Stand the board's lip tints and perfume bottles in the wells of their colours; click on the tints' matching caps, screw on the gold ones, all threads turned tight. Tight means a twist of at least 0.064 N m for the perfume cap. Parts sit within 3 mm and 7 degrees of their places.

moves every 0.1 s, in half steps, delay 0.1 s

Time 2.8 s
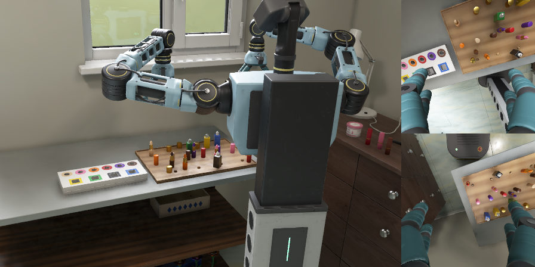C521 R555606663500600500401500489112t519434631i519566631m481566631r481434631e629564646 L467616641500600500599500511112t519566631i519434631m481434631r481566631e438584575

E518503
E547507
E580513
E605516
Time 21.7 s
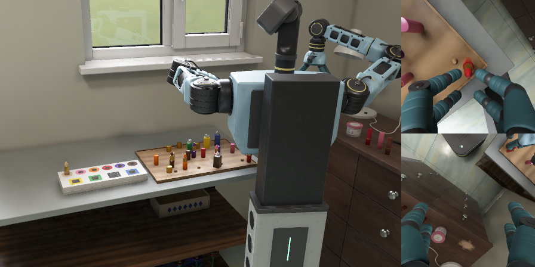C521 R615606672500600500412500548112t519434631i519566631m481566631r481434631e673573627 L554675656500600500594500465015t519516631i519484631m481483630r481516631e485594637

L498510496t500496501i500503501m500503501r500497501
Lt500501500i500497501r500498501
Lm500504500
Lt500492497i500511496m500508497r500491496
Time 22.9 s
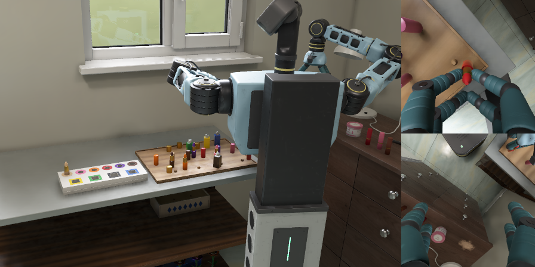C521 R615607672500600499412500548112t519434631i519566631m481566631r481434631e673573627 L554670656500600500594500465008t519511630i519486631m481494628r481504628e484589636

L441398483
L408422477
L380452470498502501500e393476435
L368472467e387488423
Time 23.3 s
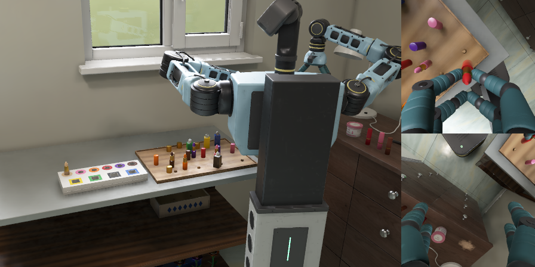C521 R615606672500600500412500548112t519434631i519566631m481566631r481434631e672574627 L547656655500600501594500465008t519511630i519486631m481494628r481504628e475583632

L361486463e390498412
L361494463e391506399
L361498463e396514387
L361500463498502501500e408520379
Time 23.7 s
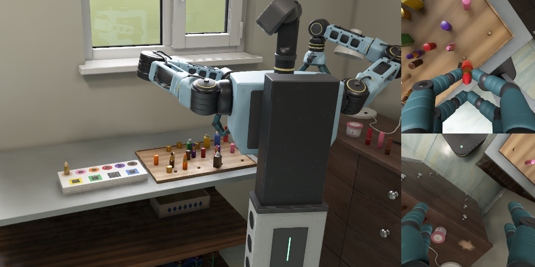C521 R614606672500600500412500548112t519434631i519566631m481566631r481434631e673573627 L523652649500600500593500464008t519511630i519486631m481494628r481504628e453583614

L361500461e421526374
L361502461e431534367
L361502461499502503500e446538366
L359502462e458540363
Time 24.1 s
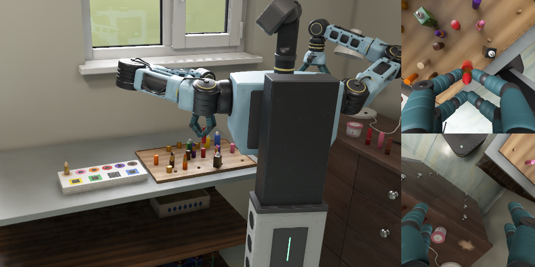C521 R614606672500600499412500548112t519434631i519566631m481566631r481434631e673573627 L503652644501600500593499463008t519511630i519487631m481494628r481504628e443586598

L360500464499502503500
L360500464
L361500463499502503500
L359500462
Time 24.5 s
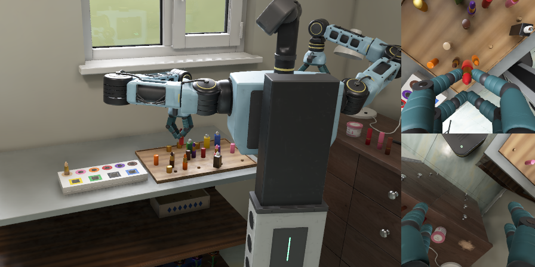C521 R614606672500600500412500548112t519434631i519566631m481566631r481434631e673573627 L481652639501600500592499462008t519511630i519487631m481494628r481504628e437592576

L359500462499502503500
L359500462e514534421
L359500462
L361500461501502502500
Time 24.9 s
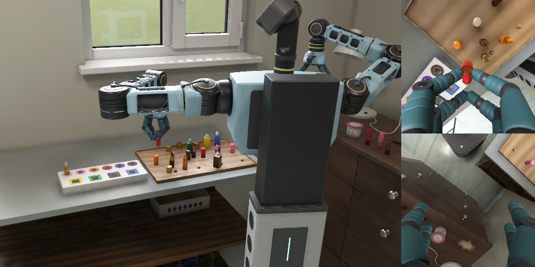C521 R614606672500600500412500548112t519434631i519566631m481566631r481434631e673573627 L458652634500600500592500461008t519511630i519487631m481494628r481504628e438598560

L361502461
L359502462
L361508461499502503500
L363516462e503504492
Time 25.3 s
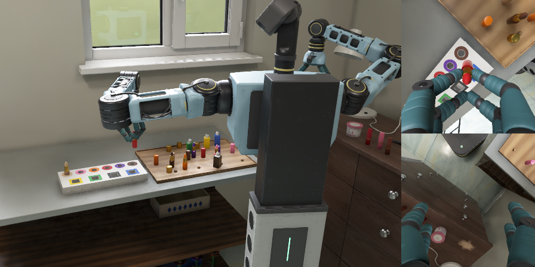C521 R614606672500600500412500548112t519434631i519566631m481566631r481434631e673573628 L433652628501600501592500460008t519511630i519486631m481494628r481504628e441601551

L380538466e500502500
L401560473e500506504
L436574481
L465576487
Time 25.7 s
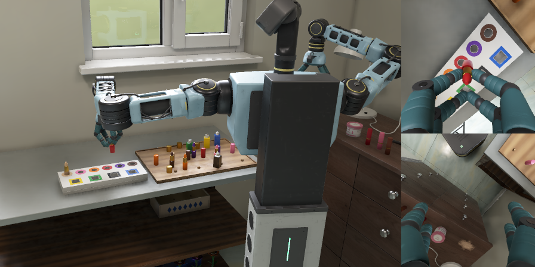C521 R614606672500600500412500548112t519434631i519566631m481566631r481434631e672573628 L417657624501600500591499459008t519511630i519486631m481494628r481504628e441601551

L486562493
L496544495
L500524496
hold
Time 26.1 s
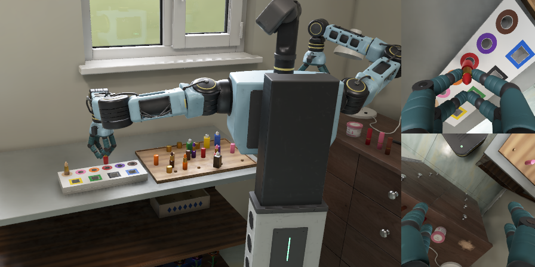C521 R614606672500600500412500548112t519434631i519566631m481566631r481434631e673573628 L412668623500600500591500459008t519511630i519487631m481494628r481504628e440601552

hold
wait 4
L504496498
L504496500
hold
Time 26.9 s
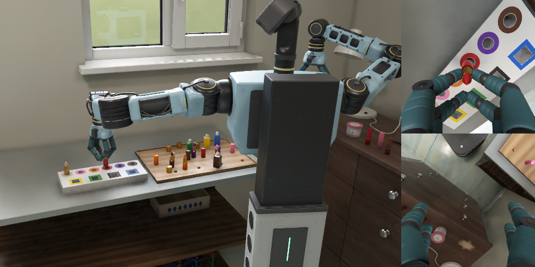C521 R614606672500600500412500548112t519434631i519566631m481566631r481434631e673573628 L412670622500600500591500459008t519511630i519487631m481494628r481504628e440601552

hold
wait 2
L503500496
L507504497
L509508496
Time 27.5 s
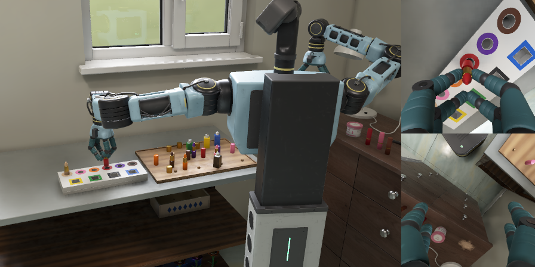C521 R614606672500600500412500548112t519434631i519566631m481566631r481434631e673573628 L413670622500600500591500459008t519511630i519487631m481494628r481504628e440601552

L507510497
L505512497
L503512496
L501512497
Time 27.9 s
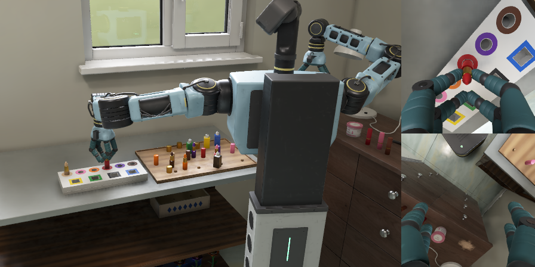C521 R614606672500600500412500548112t519434631i519566631m481566631r481434631e673573628 L413672622500600500591500460008t519511630i519487631m481494628r481504628e440601552

L501512497
L502514499
L502514499
L502514499
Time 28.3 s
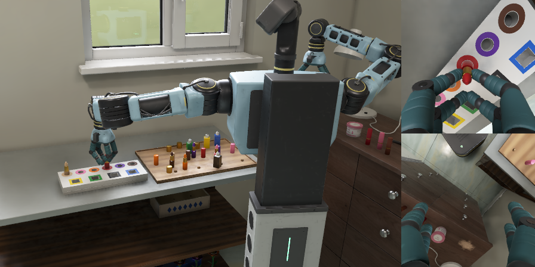C521 R614606672500600500412500548112t519434631i519566631m481566631r481434631e673573628 L413674622500600500591500459008t519511630i519487631m481494628r481504628e440601552

L501512497
L501512497
hold
hold
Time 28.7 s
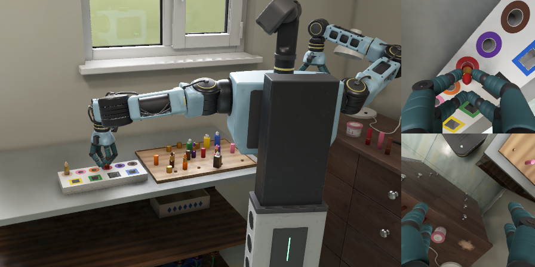C521 R614606672500600500412500548112t519434631i519566631m481566631r481434631e673573628 L413676622500600500591500459008t519511630i519487631m481494628r481504628e440601553

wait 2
Lt500488494i500521490m500514492r500487492
L502500499t500496499i500506498m500504498r500496498
L502498499t500501500i500499500m500499500r500501500
Lt500503500i500497500m500497500r500503500
L501496497t500505500i500495500m500494500r500506500
L501488497t500508500i500493500m500491501r500510501
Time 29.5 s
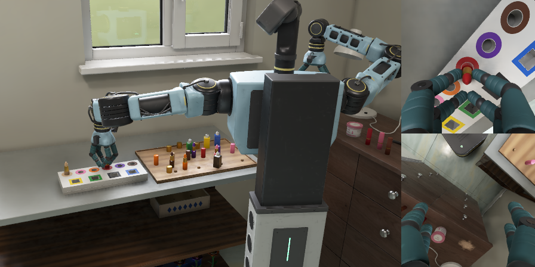C521 R614606672500600500412500548112t519434631i519566631m481566631r481434631e673573628 L413676622500600500591500459012t519513631i519484631m481492629r481506628e440601553

L505456497i500496500m500491502r500510502
L516426501t500506500i500496500m500490502r500511502
L548418508500502500500t500508501i500493500m500488502r500513502e506506484
L585430516500504500500e505508487
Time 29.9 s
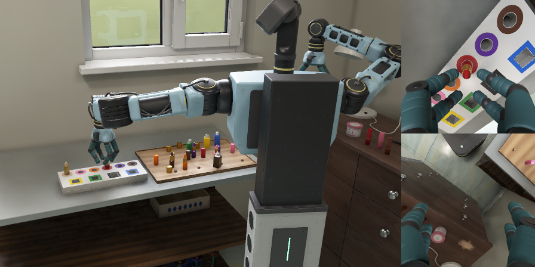C521 R614606672500600500412500548112t519434631i519566631m481566631r481434631e673573628 L414671622500600500591501459026t519521631i519479631m481482630r481517630e440601551

L614450522500506500500t500505500e503506492
L630470523497508499500e498500505
L635484525499510498500m500498500r500502500e495496513
L640492525499510498500e491492524
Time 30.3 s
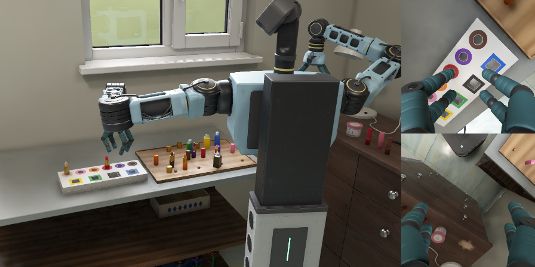C521 R614606672500600500412500548112t519434631i519566631m481566631r481434631e672573628 L429662625499600500590501457039t519527631i519473631m481474631r481526631e441602550

L640496525499512498500e488490536
L642498524499512498500
L642500524499512498500
L642500524501512497500
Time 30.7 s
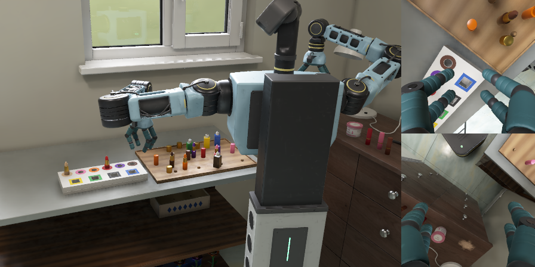C521 R614606672500600500412500548112t519434631i519566631m481566631r481434631e672573628 L450661630499600500587501451039t519528631i519472631m481472631r481527631e439600555

L642500524501512497500
L642500524501512497500
L642500524501512497500
L642500524499512498500
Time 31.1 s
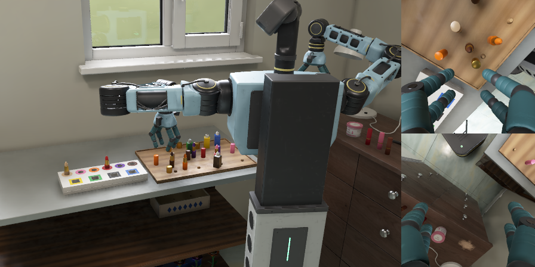C521 R614606672500600500412500548112t519434631i519566631m481566631r481434631e672573628 L475661635499600500584501445039t519528631i519472631m481472631r481527631e437595572

L642502524499510498500e521460640
L642502524499510498500e536458647
L639508523501510497500e550462644
L632514522501508497500
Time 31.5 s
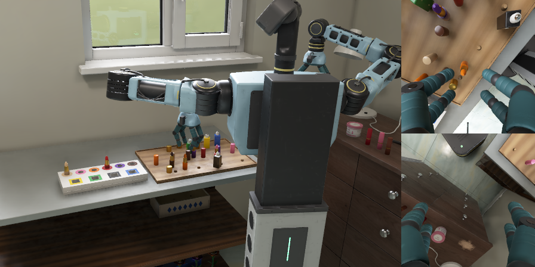C521 R614606672500600500412500548112t519434631i519566631m481566631r481434631e672573628 L495661639498600500581501441039t519528631i519472631m481472631r481527631e440590589

L617522518501506497500
L594524513
L565526507501504497500
L539522504
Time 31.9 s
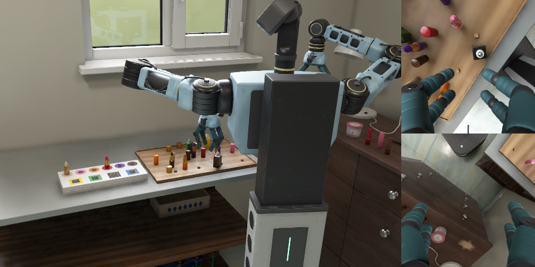C521 R614606672500600500412500548112t519434631i519566631m481566631r481434631e673573627 L515664643499600500578501438039t519528631i519472631m481472631r481527631e451587612

L518516500
hold
hold
hold
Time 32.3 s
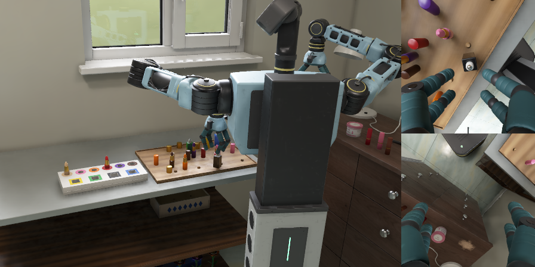C521 R614606672500600500412500548112t519434631i519566631m481566631r481434631e673573627 L518667643499600500577501437039t519528631i519472631m481472631r481527631e452588614

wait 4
L499500498
hold
hold
L501516497500490500500
L505532496500480500500m500501500
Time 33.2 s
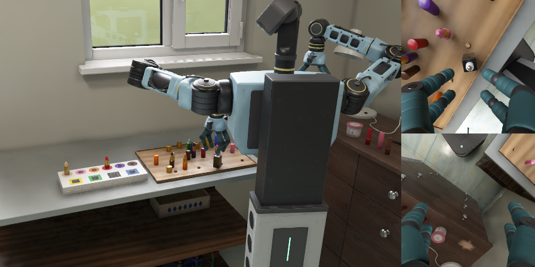C521 R614606672500600500412500548112t519434631i519566631m481566631r481434631e673573627 L518668644500600500578501438039t519528631i519472631m481472631r481527631e452588614

L506546495500474500500t500494499i500509498m500509498r500491498
L506550495500474500500t500496500i500505500m500505500r500495500
L505544496500480500500t500489500i500511500m500512500r500489500
L503532496t500490501i500510501m500510501r500490501
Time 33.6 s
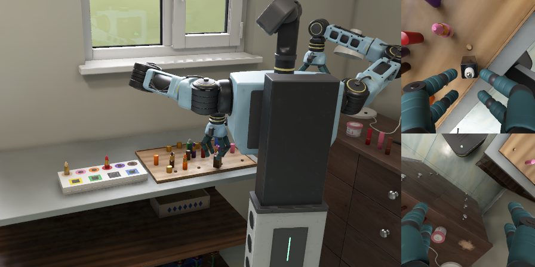C521 R614606672500600500412500548112t519434631i519566631m481566631r481434631e673573627 L519675643499600500586500449027t519522631i519479631m481479631r481521631e454592616

L501520497t500497500i500505499m500506499r500495499e505504506
Lt500491496i500516494m500514494r500486494
Lt500484492i500527486m500523487r500477488
Lt500481491i500530484m500524486r500476486
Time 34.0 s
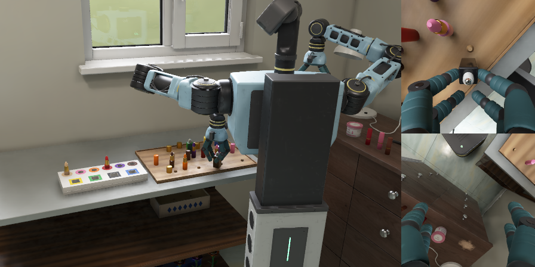C521 R614606672500600500412500548112t519434631i519566631m481566631r481434631e673573627 L520677643499600500587501451021t519519631i519482631m481490628r481510628e454593617

Lt500479491i500531484m500518490r500481490
Lr500483490
L501494497
L501462497
L499426498
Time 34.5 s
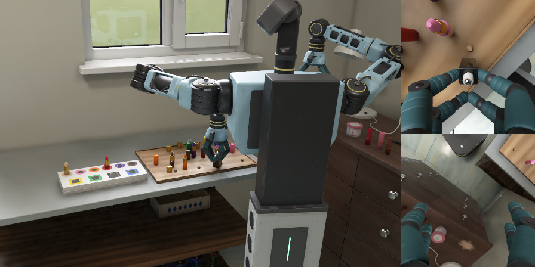C521 R614606672500600500412500548112t519434631i519566631m481566631r481434631e673573627 L520677643499600500587501451020t519518630i519482630m481495627r481505626e454592617

L492394497
L480382494500502500500
L447398491500506500500e458464434
L413422488500512500500e445482406
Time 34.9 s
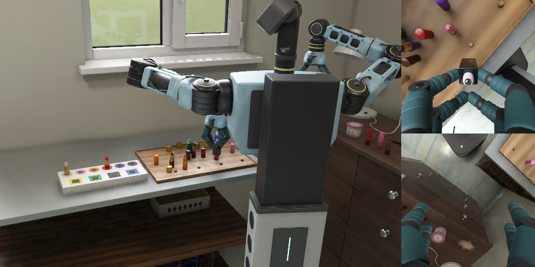C521 R614606672500600500412500548112t519434631i519566631m481566631r481434631e673573627 L518661643500600501587500450020t519518630i519482630m481495627r481505626e451587613

L385450485500516500500e439504385
L370470481498520501500e443518374
L364486478498522501500
L364494473498524501500
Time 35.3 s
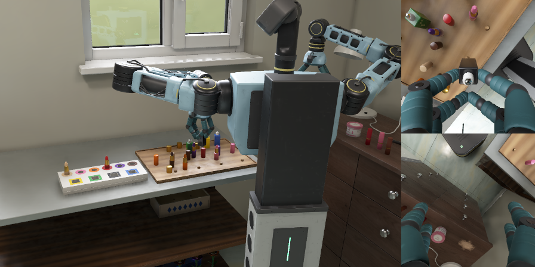C521 R614606672500600499412500548112t519434631i519566631m481566631r481434631e673573627 L500653641500600501582500443019t519518630i519482630m481495627r481505626e442586596

L365498471498524501500
L366500468498526501500
L364500464499526503500
L367500461501528502500
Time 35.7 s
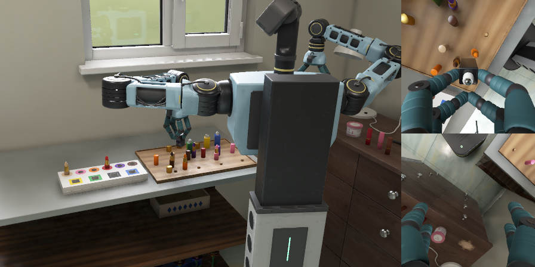C521 R614606672500600500412500548112t519434631i519566631m481566631r481434631e672573627 L479653637501600500574499432019t519518630i519482630m481495627r481505626e437593575

L369500455499528503500
L369500451499528503500
L371500446499526503500e523532416
L373500440499526503500e525530422
